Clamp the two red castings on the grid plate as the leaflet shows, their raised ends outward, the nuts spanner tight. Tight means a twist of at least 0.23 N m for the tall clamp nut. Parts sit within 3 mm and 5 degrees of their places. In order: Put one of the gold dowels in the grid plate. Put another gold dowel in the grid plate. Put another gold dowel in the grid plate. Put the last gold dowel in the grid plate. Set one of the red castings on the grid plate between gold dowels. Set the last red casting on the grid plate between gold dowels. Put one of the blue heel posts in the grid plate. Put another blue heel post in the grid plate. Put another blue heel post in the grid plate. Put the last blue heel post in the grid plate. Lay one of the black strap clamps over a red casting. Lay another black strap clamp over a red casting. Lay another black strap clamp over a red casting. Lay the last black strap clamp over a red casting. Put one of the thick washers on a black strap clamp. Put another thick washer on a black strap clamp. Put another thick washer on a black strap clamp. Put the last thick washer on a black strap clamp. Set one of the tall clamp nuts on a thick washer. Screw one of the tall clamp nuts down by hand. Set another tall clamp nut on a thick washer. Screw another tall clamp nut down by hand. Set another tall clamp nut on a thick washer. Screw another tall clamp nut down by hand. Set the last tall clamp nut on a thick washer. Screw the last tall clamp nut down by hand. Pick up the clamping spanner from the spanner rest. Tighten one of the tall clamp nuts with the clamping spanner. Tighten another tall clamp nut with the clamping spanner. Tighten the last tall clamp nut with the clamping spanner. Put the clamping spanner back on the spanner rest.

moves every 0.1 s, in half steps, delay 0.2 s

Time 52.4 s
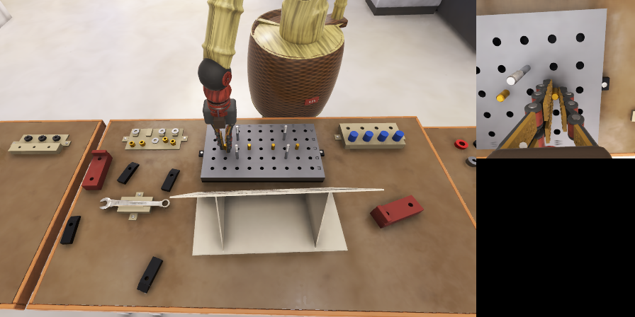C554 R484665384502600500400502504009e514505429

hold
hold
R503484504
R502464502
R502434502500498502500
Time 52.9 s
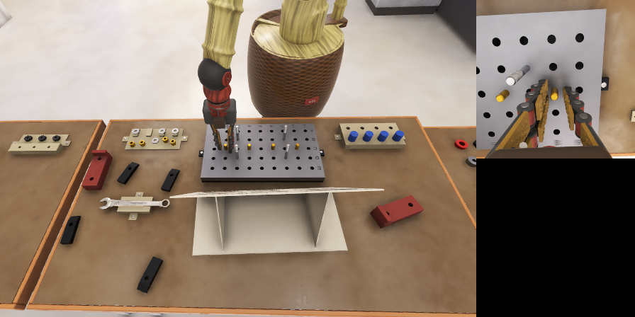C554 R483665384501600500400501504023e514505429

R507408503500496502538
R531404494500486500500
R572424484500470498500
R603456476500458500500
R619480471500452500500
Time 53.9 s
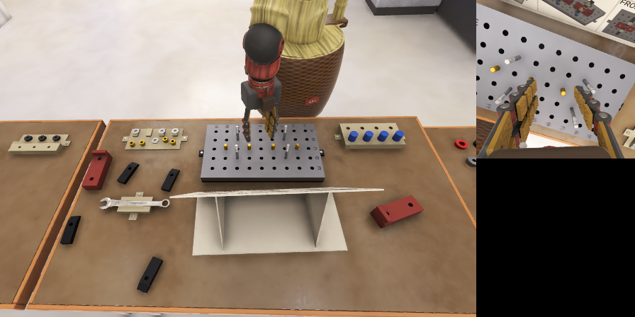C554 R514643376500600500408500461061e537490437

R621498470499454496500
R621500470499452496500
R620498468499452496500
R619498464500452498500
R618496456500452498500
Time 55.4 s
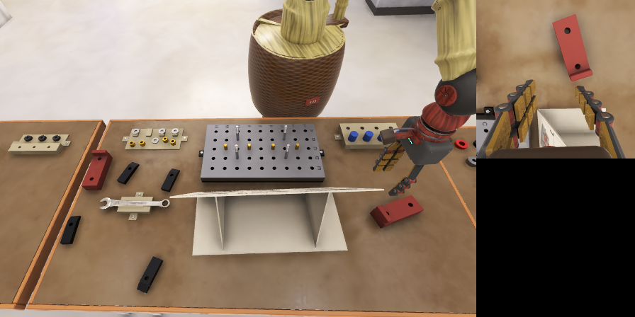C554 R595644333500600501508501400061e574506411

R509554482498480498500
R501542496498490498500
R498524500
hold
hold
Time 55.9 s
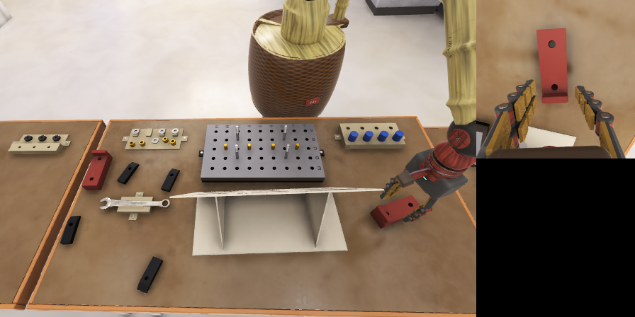C554 R601656323500600501531501405061e578519401

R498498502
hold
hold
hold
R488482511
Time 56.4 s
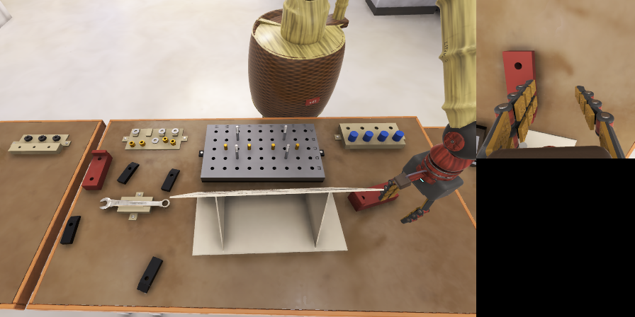C554 R601659323501600500531500405061e578520401

R473470520
R452462534500502500500
R436468547500504500500
R428476551500506500500
R430484550
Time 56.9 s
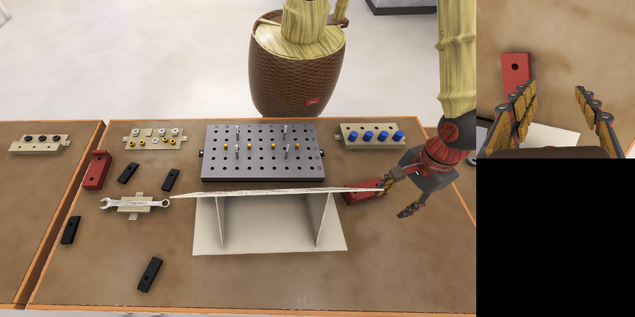C554 R596654326501600500531500405061e575514404

R441494542502504500500
R454504534
R471514520
R486518511
R495514507
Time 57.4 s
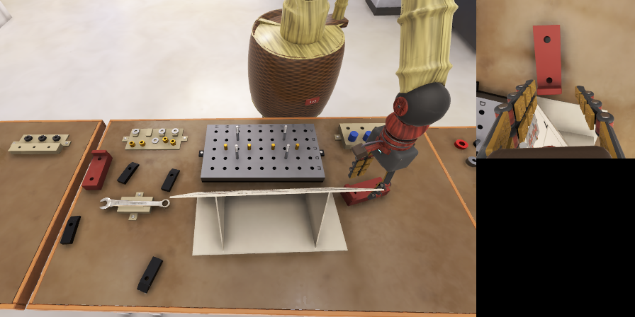C554 R580652337501600500527499404061e567507411

hold
hold
hold
hold
hold
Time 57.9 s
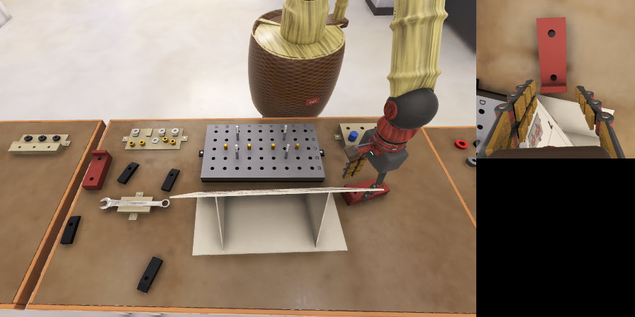C554 R578655338501600500527500404061e566508410

R500498502
hold
R501496504
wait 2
R511508506
R523522512
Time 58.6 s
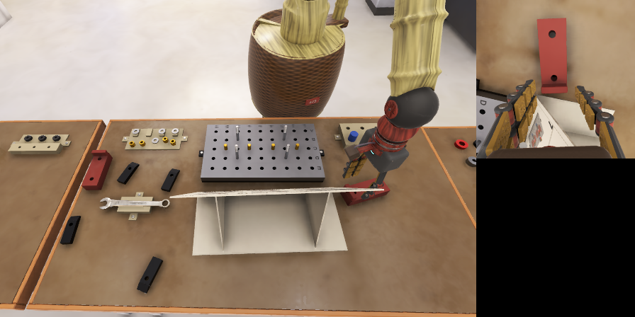C554 R579655339501600500527500404061e566508410

R523542512
R514552508
R505554503500502500500
R500548502
R498536502
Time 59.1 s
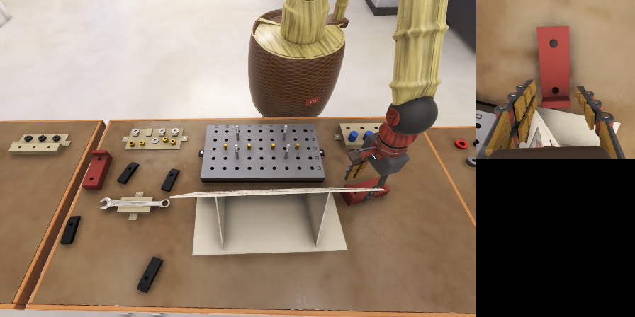C554 R582661340501600500527500404061e569512407

R499524504
hold
R500500502
R500496500
hold
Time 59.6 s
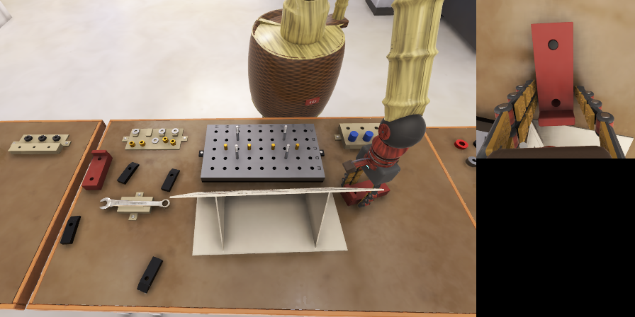C554 R583672341501600501526501404061e570518404

R498496500498500500478
hold
hold
hold
hold
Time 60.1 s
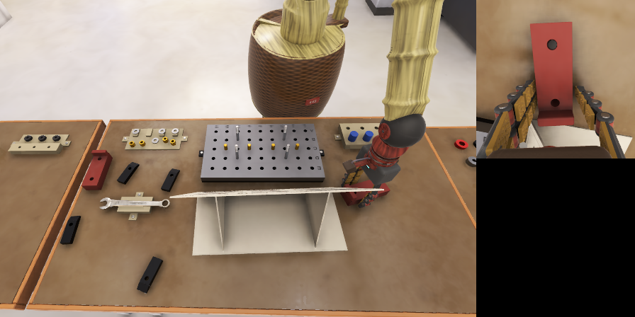C554 R583672340500600500526500404061e570518404

hold
hold
hold
hold
hold
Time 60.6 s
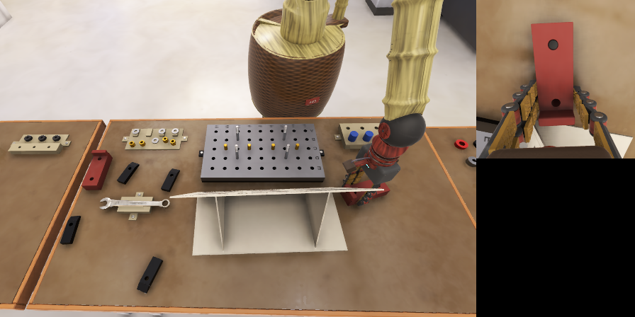C554 R583672341500600500526500404049e570518404

hold
hold
R500472500
R500446502500506500500
R501412504500536498500
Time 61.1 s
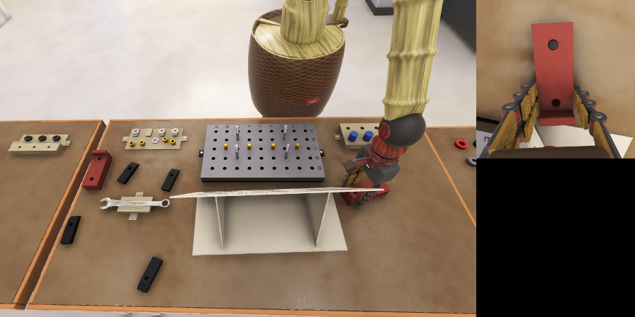C554 R583672341500600500526500404049e570518404

R500386510499570496500
R500386522499594496500
R503398534501600496500
R506420550502604498500
R508432562502604498500
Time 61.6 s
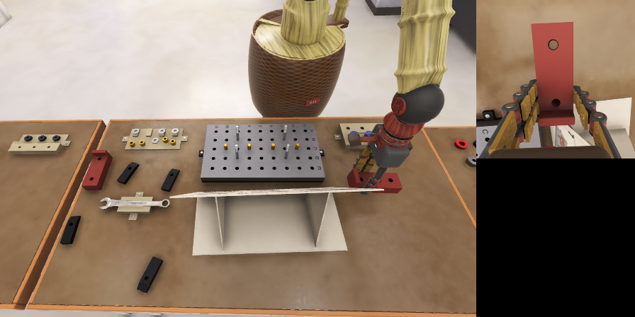C554 R583654343500600499484499401049e569505414

R507454578501604496500
R500470586499602496500
R478484584499602496500
R453486574499604496500
R432490560499604496500
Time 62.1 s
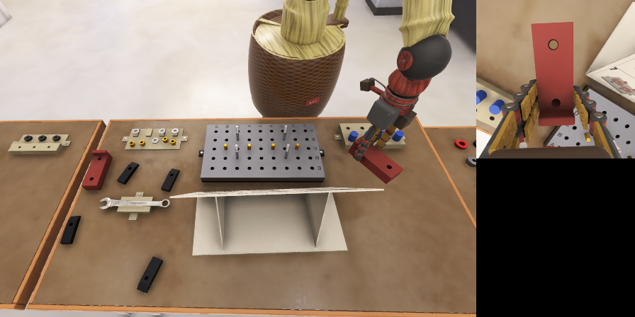C554 R584641360500600500411500454049e568493429

R422490550500604498500
R418490539500602500500
R414488531500602500500
R414490527498602500500
R412494528498604502500
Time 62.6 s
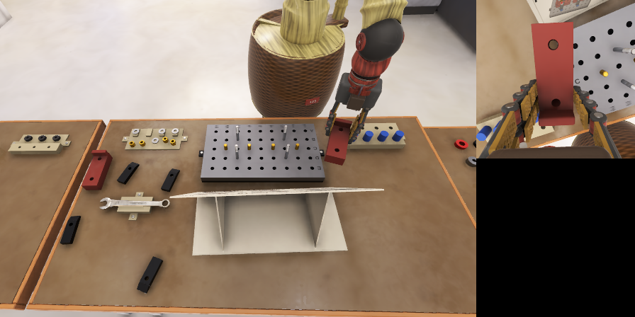C554 R570641374501600501407501536049e560488438

R414502527498604502500
R419514524498598502500
R441534520499574504500
R465546511499546504500
R489542504499522504500
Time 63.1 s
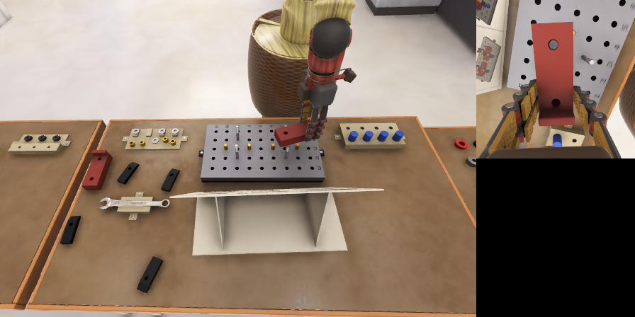C554 R548643380503600501473500596049e550488441

R498528500
R500508502
hold
R499490504500500502500
hold
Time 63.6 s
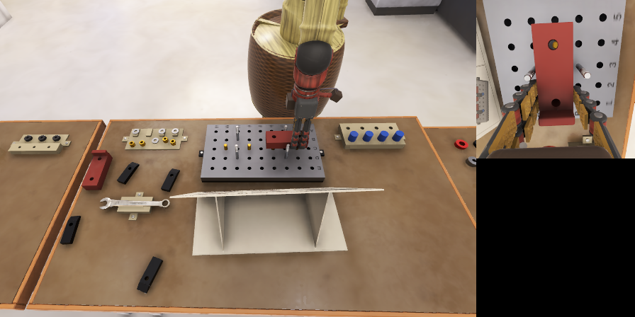C554 R542655382502600500503500600049e547493434

R500490500501500504500
hold
hold
hold
R503492506499500504500
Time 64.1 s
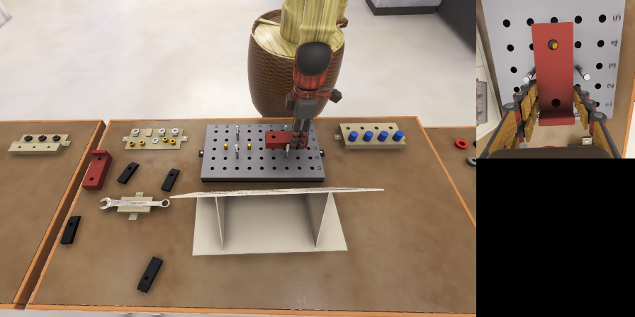C554 R541655382501600500503500600049e547493433

R503496506
R505500505501500504500
R505500503501500504500
R503498504
R500494502
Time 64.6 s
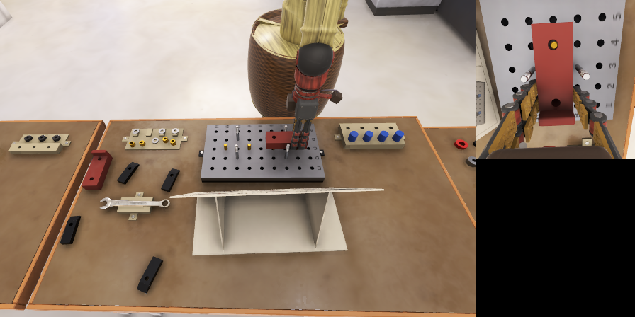C554 R542656382500600500503500600049e548494432

R500494502
R501496504
R501498504
R500498502
R500498502
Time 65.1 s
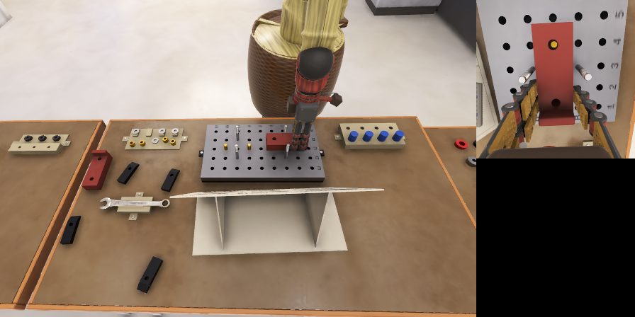C554 R542659382500600500503500600049e548495431

R500498502
R500498502
R500498502
R501498504
R501498504
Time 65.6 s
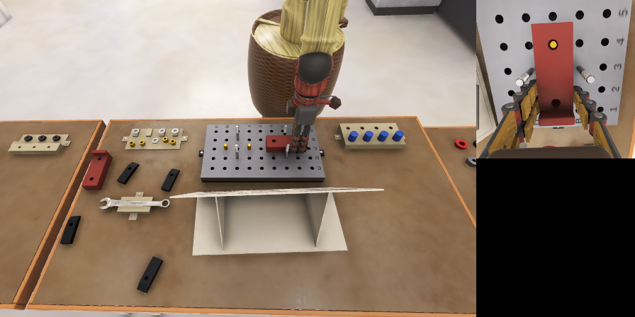C554 R542661382500600500503500600049e548497429

R501498504
R500498502
R500496502
hold
hold
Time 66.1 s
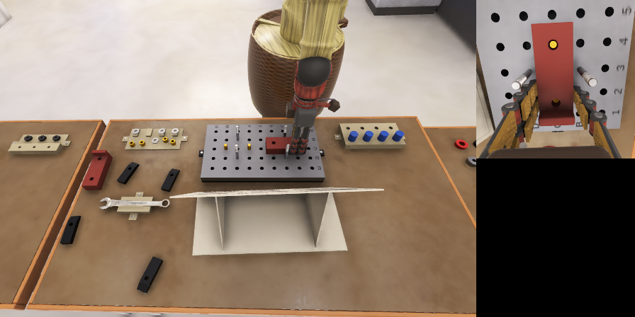C554 R542664382500600500503500600049e547499427

R502500502498500500512
hold
hold
hold
hold
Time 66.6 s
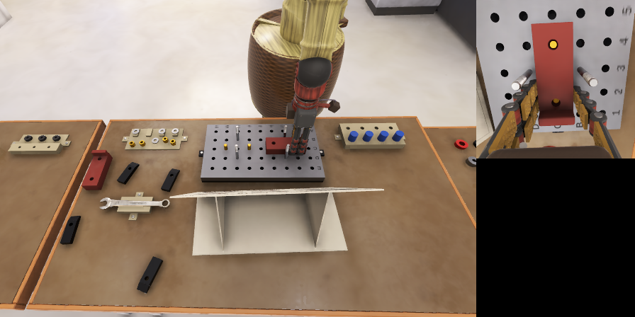C554 R542664382500600501504499600049e548499426

hold
hold
hold
R499490504
R499468504
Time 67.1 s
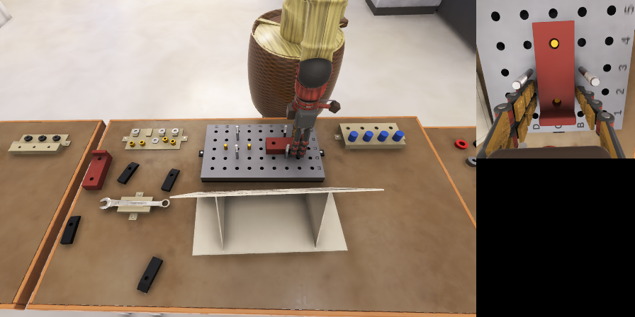C554 R542664382499600500503500600061e548499426

R501442504
R501418504
R501408504
R500410502
R500426502
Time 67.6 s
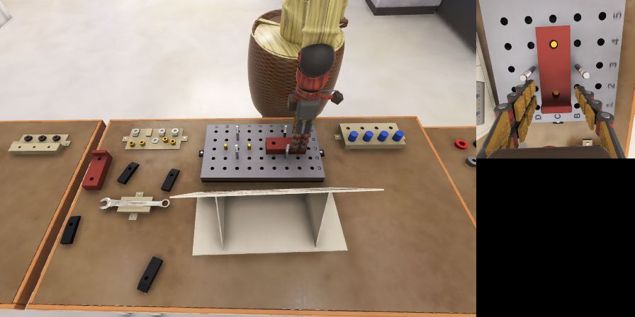C554 R542654382499600500504500600061e549493434

R500446502
R500462502
hold
R498492502
hold
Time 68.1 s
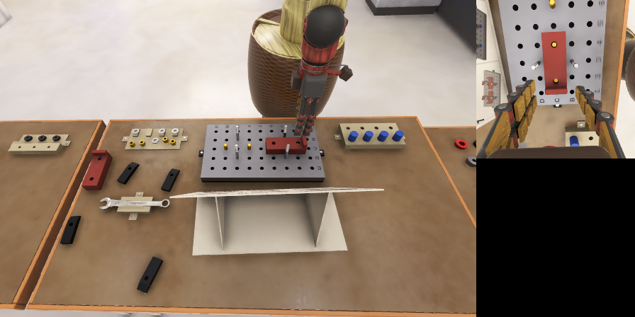C554 R542638383499600500503500600061e550484446

hold
R500496502 B500499499
B499493495
B498483487
B497473479
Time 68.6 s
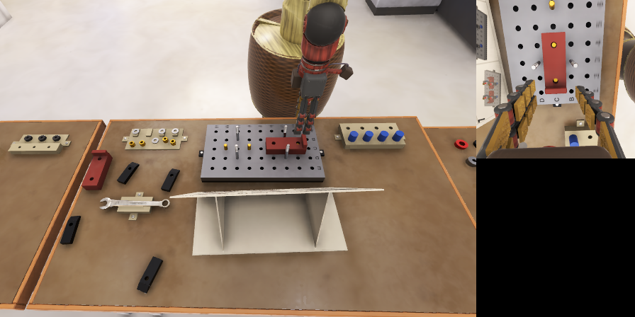C554 R542637383499600500504500600061e550484447

B495463471
B494455464
B493448459
B492444456
B491441454
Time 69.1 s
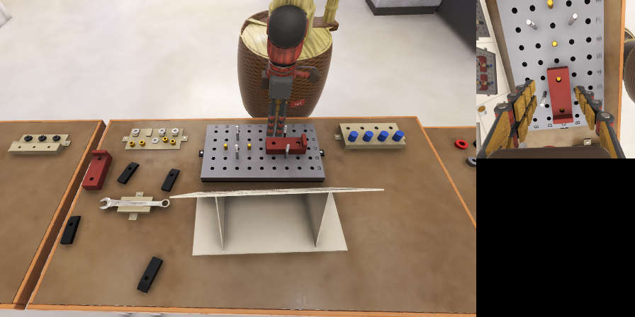C554 R518637381499600500512500599061e531484445

B491441454
B492444456
B493448459
B494454464
B495462471
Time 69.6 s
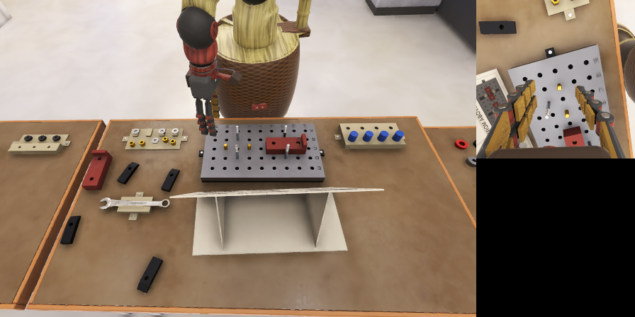C554 R472637384500600500527500596061e495484445

B496472479
B498483487
hold
hold
hold
